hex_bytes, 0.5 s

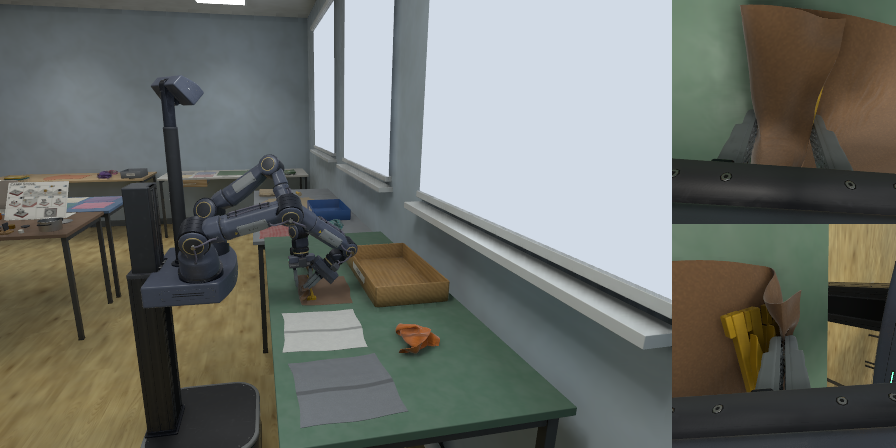R -114 642 1501, -70 70 -13, -69 -72 -12, 2. L -136 672 1608, 8 99 -14, 98 -6 19, 48. Base. Camera 688, 0 25 97, 100 0 0

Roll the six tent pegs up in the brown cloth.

8068297F48277FD7FFDA78008008008008008009B8800800800
